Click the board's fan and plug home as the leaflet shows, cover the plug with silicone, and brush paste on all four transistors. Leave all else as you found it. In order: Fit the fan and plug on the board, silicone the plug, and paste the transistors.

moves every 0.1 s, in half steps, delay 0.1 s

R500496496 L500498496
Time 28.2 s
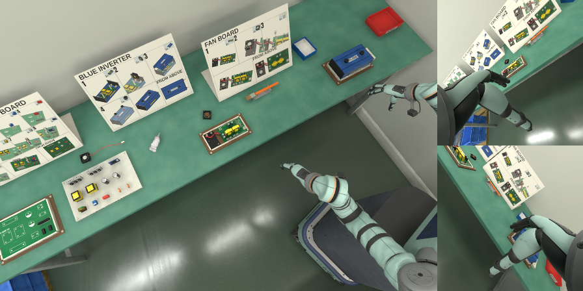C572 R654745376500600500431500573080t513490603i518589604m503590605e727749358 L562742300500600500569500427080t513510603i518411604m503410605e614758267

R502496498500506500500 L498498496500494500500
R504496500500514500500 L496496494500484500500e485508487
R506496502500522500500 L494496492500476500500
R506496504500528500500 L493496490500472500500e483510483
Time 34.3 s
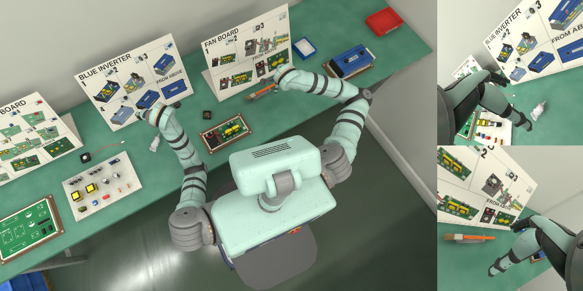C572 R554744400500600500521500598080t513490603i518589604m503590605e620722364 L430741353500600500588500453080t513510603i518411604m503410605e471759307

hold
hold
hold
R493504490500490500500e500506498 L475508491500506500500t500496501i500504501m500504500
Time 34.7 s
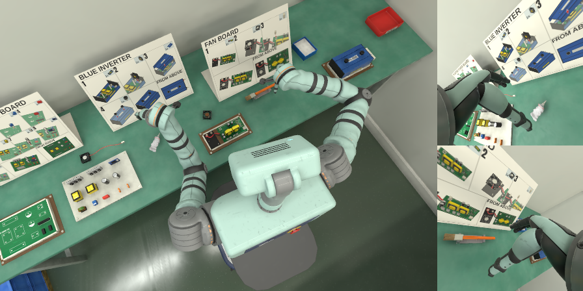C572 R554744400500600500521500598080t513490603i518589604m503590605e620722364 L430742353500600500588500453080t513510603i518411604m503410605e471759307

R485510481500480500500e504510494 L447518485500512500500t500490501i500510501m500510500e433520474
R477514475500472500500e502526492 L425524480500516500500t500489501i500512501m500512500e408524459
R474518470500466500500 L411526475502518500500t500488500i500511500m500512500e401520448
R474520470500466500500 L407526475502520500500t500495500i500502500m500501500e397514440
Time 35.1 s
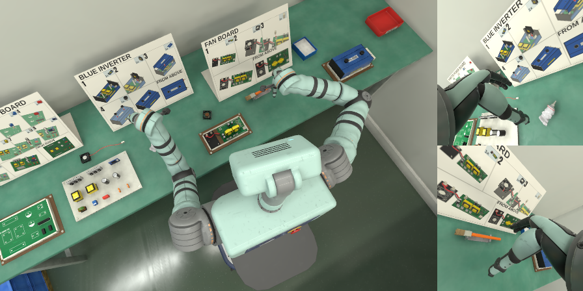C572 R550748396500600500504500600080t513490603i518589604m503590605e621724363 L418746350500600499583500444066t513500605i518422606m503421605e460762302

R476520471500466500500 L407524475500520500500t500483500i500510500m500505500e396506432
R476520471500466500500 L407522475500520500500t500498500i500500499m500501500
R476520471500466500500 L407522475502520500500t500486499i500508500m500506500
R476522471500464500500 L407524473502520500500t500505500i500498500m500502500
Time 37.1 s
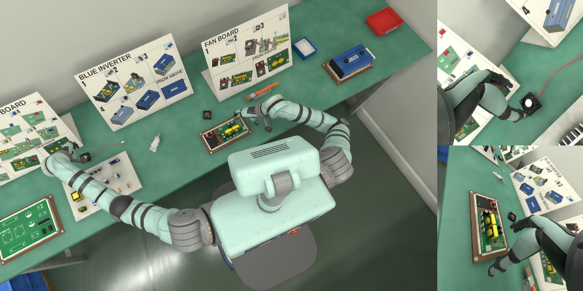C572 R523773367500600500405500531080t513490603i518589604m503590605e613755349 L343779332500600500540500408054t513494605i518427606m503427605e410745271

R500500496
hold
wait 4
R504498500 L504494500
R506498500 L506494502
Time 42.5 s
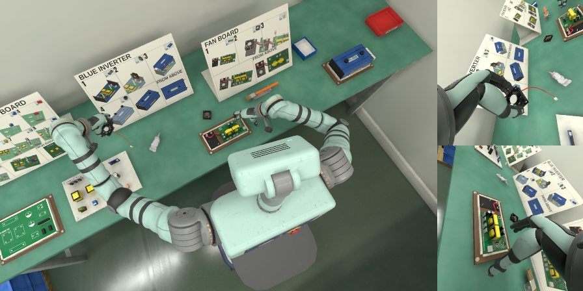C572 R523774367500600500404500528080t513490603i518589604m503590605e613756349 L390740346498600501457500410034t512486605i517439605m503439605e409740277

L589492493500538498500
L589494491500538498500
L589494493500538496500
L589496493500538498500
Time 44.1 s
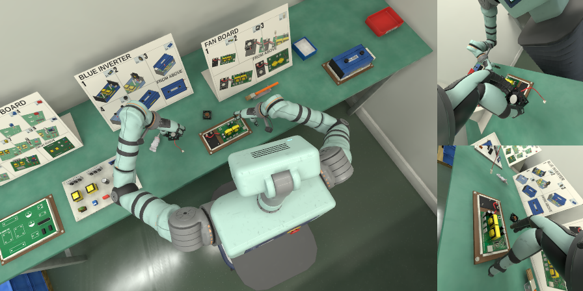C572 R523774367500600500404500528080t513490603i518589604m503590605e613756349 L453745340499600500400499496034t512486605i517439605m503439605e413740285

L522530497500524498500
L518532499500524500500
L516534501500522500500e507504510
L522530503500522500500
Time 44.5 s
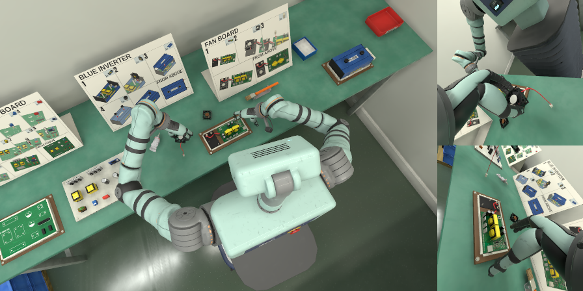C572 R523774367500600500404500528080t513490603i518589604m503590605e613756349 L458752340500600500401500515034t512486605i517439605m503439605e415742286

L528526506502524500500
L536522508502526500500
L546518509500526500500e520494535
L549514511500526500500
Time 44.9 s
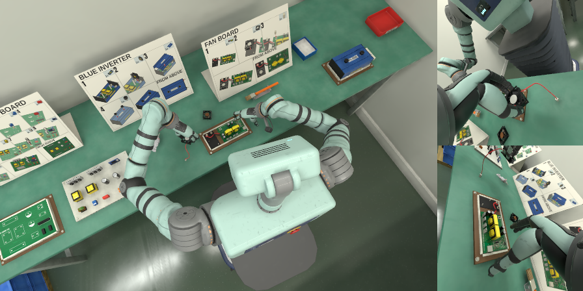C572 R523774367500600500404500528080t513490603i518589604m503590605e613756349 L465759342500600500406500534034t512486605i517439605m503439605e419743292

L549512513500526500500
L549512513500526500500
L549512511502526500500e530490538
L549512511502526500500e530490538
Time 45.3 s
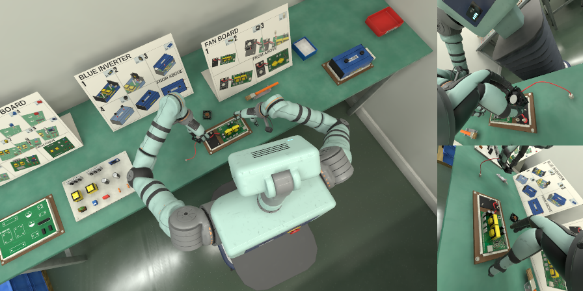C572 R523774367500600500404500528080t513490603i518589604m503590605e613756349 L474762345500600499413500550034t512486605i517439605m503439605e424742299

L547512511502526500500t502478495
L542516508500526500500
L532516506500522500500
L518510503502514498500
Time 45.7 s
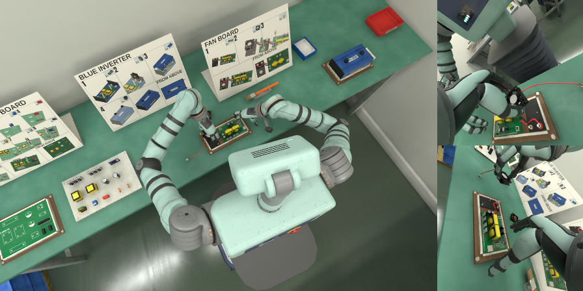C572 R523774367500600500404500528080t513490603i518589604m503590605e613756349 L485766348500600500425500566034t512486605i517439605m503439605e432740307

hold
hold
hold
hold
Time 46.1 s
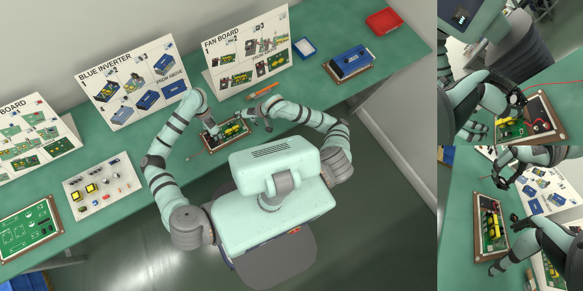C572 R523774367500600500404500528080t513490603i518589604m503590605e613756349 L487767348500600500430500571034t512486605i517439605m503439605e434741309

L500498498
L498500496
hold
hold
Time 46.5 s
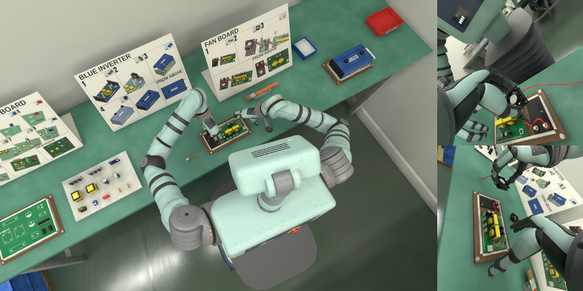C572 R524774367500600500404500528080t513490603i518589604m503590605e613756349 L487768348500600500430500571034t512486605i517439605m503439605e434741308

hold
L504508500500508500500e502488508
L508522500500518500500e507484514
L506528500500522500500
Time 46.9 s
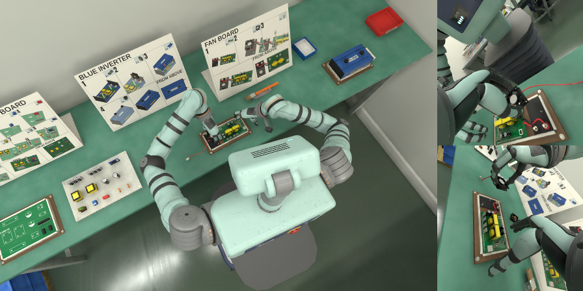C572 R523774367500600500404500528080t513490603i518589604m503590605e613756349 L487769348500600500431500573034t512486605i517439605m503439605e434740309

L502530498500522500500
L500534498500522500500
L498536498502520500500e514502507
L500540496502516502500
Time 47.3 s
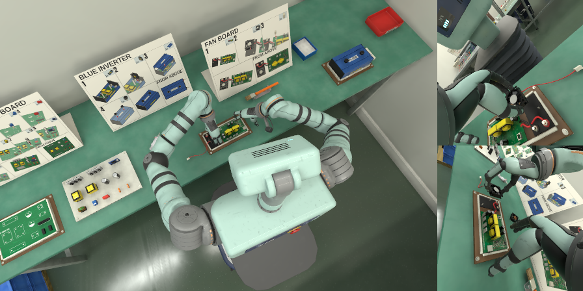C572 R524774367500600500404500528080t513490603i518589604m503590605e613756349 L488776349500600500445501583034t512486605i517439605m503439605e437741311

L500538496502510502500
L500522498
L500506498
hold
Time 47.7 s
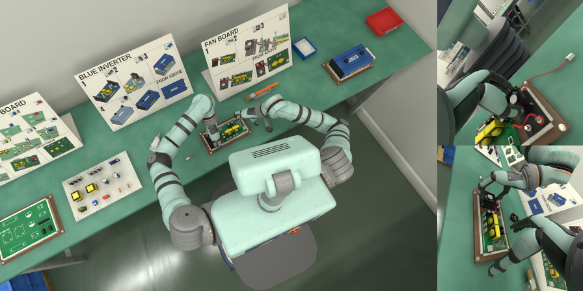C572 R524774367500600500404500528080t513490603i518589604m503590605e613756349 L488784349500600500452500588034t512486605i517439605m503439605e440743311

hold
hold
hold
hold
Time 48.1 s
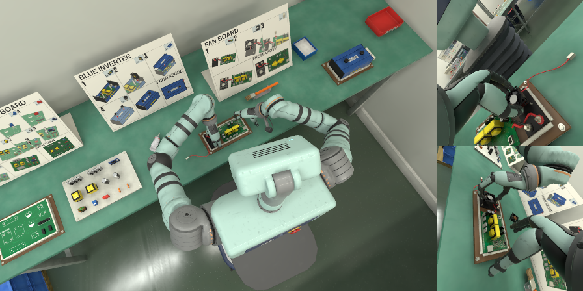C572 R523774367500600500404500528080t513490603i518589604m503590605e613756349 L488784349500600500452499587034t512486605i517439605m503439605e440743310

hold
hold
hold
hold
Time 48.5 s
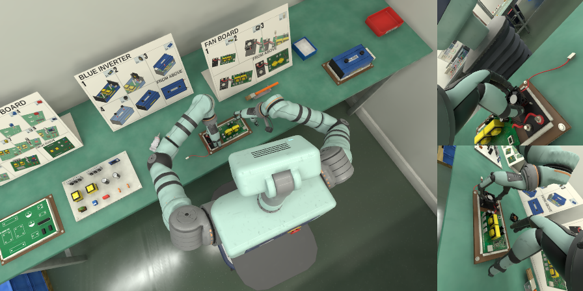C572 R523774367500600500404500528080t513490603i518589604m503590605e613756349 L488784349500600500452499587034t512486605i517439605m503439605e440743310

hold
hold
L498504498
L496512498498500500500
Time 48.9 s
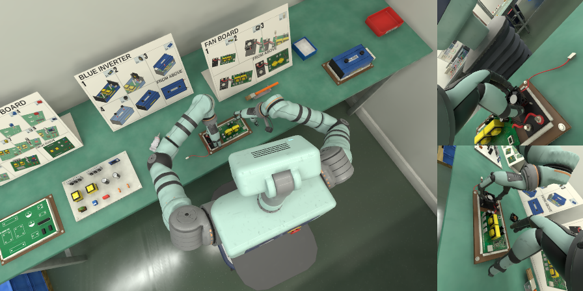C572 R523774367500600500404500528080t513490603i518589604m503590605e613756349 L488784349500600500452499587034t512486605i517439605m503439605e440743310

L498512498
L500508496
L500508496
L498508498
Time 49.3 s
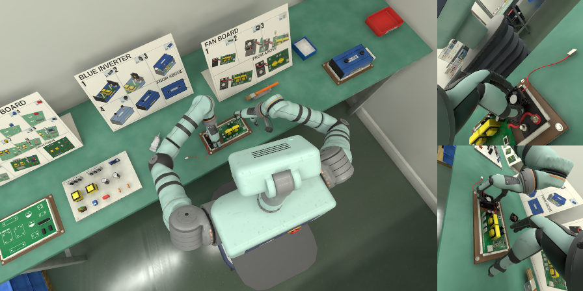C572 R523774367500600500404500528080t513490603i518589604m503590605e613756349 L488787348500600499452500587034t512486605i517439605m503439605e441745310

hold
hold
hold
Lt502484497i500509498m500505498
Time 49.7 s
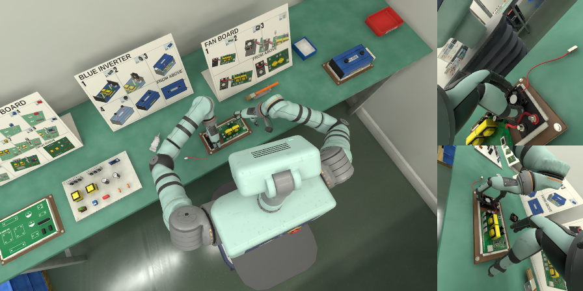C572 R523774367500600500404500528080t513490603i518589604m503590605e613756349 L488789349500600499452500587034t512486605i517439605m503439605e441745310

Lt500495500i500503500m500502500
Lt500501500i500499500m500499500
Lt500501500i500499500m500499500
Lt500502500i500498500m500498500
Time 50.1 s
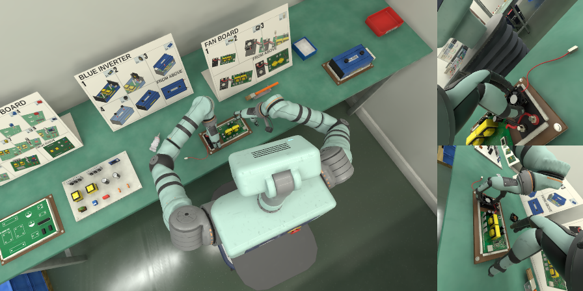C572 R524774367500600500404500528080t513490603i518589604m503590605e613756349 L488789349500600499452500587037t513487605i517437606m503437606e441745310

Lt500503500i500498500m500498500
Lt500506500i500494500m500494500
hold
hold
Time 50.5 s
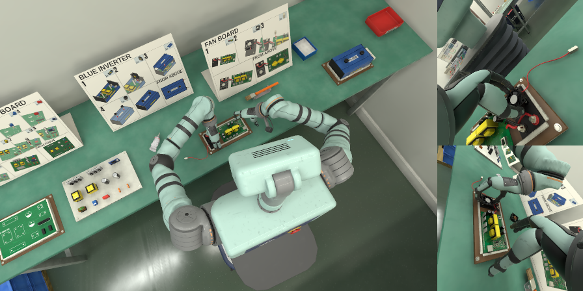C572 R524774367500600500404500528080t513490603i518589604m503590605e613756349 L488788348500600500452500587043t513488605i517432606m503432605e441745310

Lt500506500
L500496498
L500482498
L498470498t500500499
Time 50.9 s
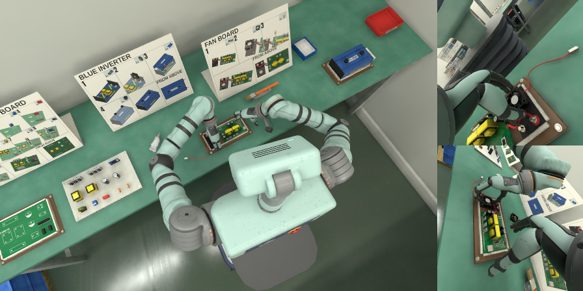C572 R523774367500600500404500528080t513490603i518589604m503590605e613756349 L488788348499600500452500587049t513493605i517431606m503431605e441745310

L498478498t500497500
L500490496
hold
hold
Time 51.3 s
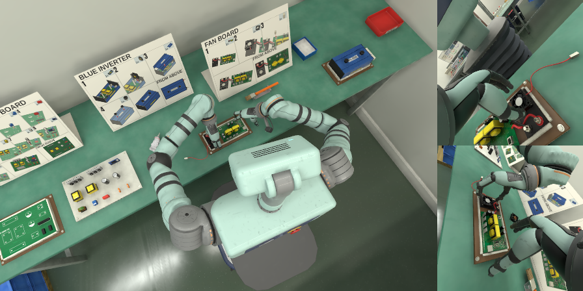C572 R524774367500600500404500528080t513490603i518589604m503590605e613756349 L488784348499600500451500587047t513491605i517431606m503431605e440742311

Lt500497500i500503500m500504500
Lt500492500i500509500m500509500
Lt500488500i500512500m500512500
Lt500489500i500505500m500506500
Lt500496500i500505500m500505500
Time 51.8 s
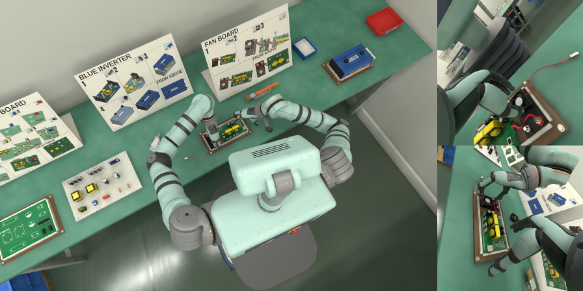C572 R523774367500600500404500528080t513490603i518589604m503590605e613756349 L488784348500600499452500587033t513484605i517439606m503439606e440742311

Lt500501500i500502500m500501500
Lt500495499i500507499m501504499
Lt500498500i500502500m500501500
L500498500t500493499i500504499m500503499
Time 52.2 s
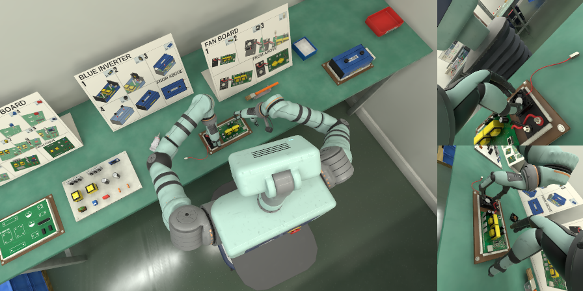C572 R523774367500600500404500528080t513490603i518589604m503590605e613756349 L488784348500600499452500587023t513479605i517444605m503443605e440742311

L500504502t500501500i500498500m500499500
L498510502t500501500m500499500
L498510500m500499500
L500506500
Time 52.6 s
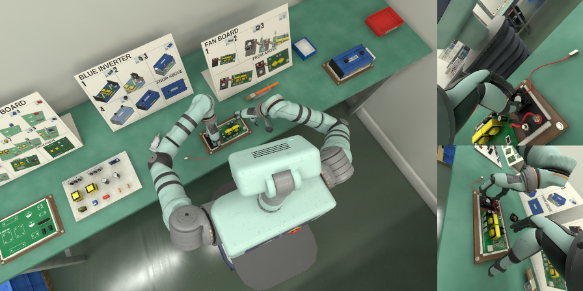C572 R524774367500600500404500528080t513490603i518589604m503590605e613756349 L488786349499600499452500587020t513477604i517445605m503444605e440743311

L500506498
L498510498
L498514498
L498516498m500500501
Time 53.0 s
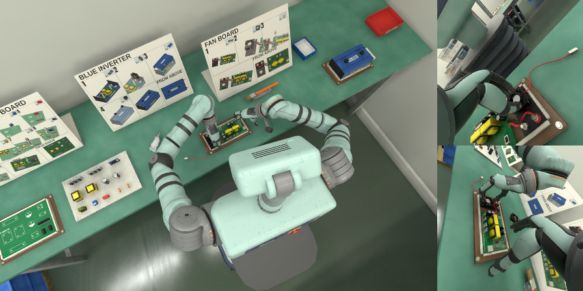C572 R524774366500600500404500528080t513490603i518589604m503590605e613756349 L488787349500600500452500587020t513477604i517444605m503444605e441744311

R498498500 L498516498t499501501
Li500499501
hold
hold
L498498500500500500500t498501500
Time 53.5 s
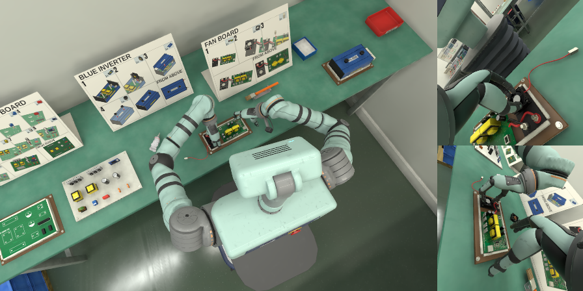C572 R523774366500600500404500528080t513490603i518589604m503590605e613756349 L488787349499600500452500587020t513477605i518445605m503444605e441744311

Lm500499500
Li501499500
R500496496 Lt501500500
L500500496
